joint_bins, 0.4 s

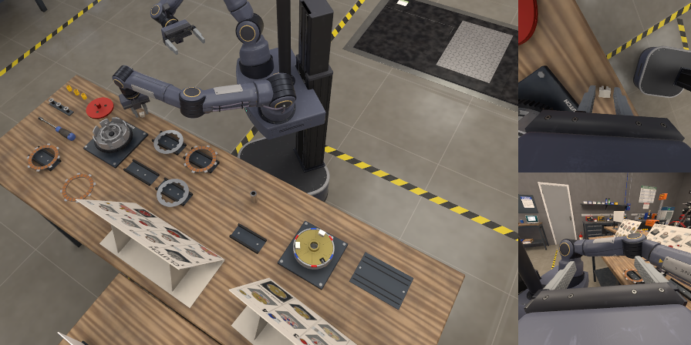R joints 25 18 25 109 53 88 53, 344 -60 283, -31 95 -7, 94 32 9, 110. L joints -4 80 61 45 106 -89 -42, 618 -37 24, 0 -7 -100, -100 -6 0, 33. Torso joints 524. Base. Camera 399 1272 1329, -11 -54 -84, -95 30 -7

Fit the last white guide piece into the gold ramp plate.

128 128 128 128 128 128 128 255 128 128 128 128 128 128 128 31 128 128 128 128
